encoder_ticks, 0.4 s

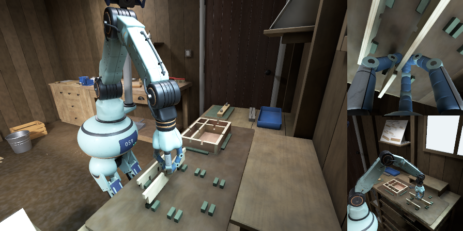R joints 27 32 95 5 46 -28, 464 -246 82, 1 0 -100, 100 -4 1, 2, tips 0 -14 145, 6 5 144, -4 5 145. Torso joints 287. Base. Camera 709 -653 451, -44 82 -36, 89 46 -5
2361,2415,3124,2102,2574,1730,2,0,-14,145,6,5,144,-4,5,145,287,0,0,2048

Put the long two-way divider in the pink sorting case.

2303,2256,3312,2124,2369,1767,31,0,13,127,-23,-13,116,27,-16,114,287,0,0,2048
